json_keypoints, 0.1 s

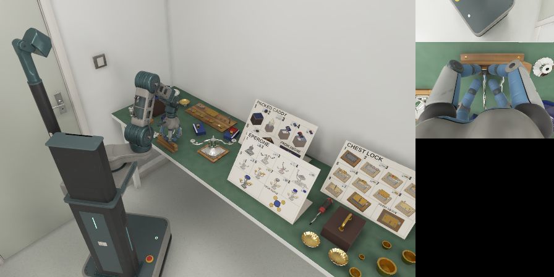R 397 -229 859, -10 7 -99, 98 16 -9, 30, tips 0 -24 157, 24 0 157, 0 25 157, -25 0 157. Base. Camera -1013 -677 2001, 78 12 -62, 15 -99 0
{"arm": {"points": [409.4, -238.3, 978.3, 373.0, -233.4, 861.4, 421.9, -225.5, 857.1], "thumb": [0.0, -23.9, 156.8], "index": [24.0, 0.0, 156.8], "middle": [0.0, 24.9, 157.5], "ring": [-24.5, 0.0, 157.5]}, "base": [0.0, 0.0, 0.000]}

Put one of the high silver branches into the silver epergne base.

{"arm": {"points": [409.1, -238.2, 975.3, 377.2, -232.8, 857.9, 417.7, -226.2, 854.4], "thumb": [0.0, -20.1, 158.0], "index": [20.0, 0.0, 158.0], "middle": [0.0, 19.9, 157.5], "ring": [-19.5, 0.0, 157.5]}, "base": [0.2, 0.0, 0.000]}
